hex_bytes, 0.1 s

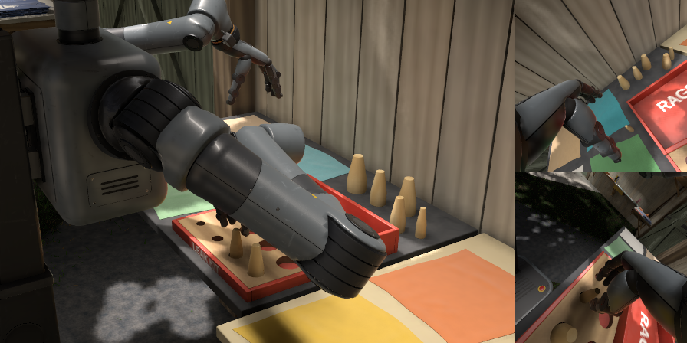R -41 626 1184, -1 100 1, -65 -1 76, 36, tips 16 20 124, 26 73 125, 6 73 125, -13 40 67. L -8 464 1495, 0 100 0, -86 0 -51, 96, tips 17 13 122, 29 -106 123, 6 -107 125, -18 -107 121. Base. Camera 722, 0 40 92, 100 0 0

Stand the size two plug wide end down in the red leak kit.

76B7D278F8087F78849FB800800800800800800800800800800800800800800800800800800000800800800800800800800800800800800800800800800
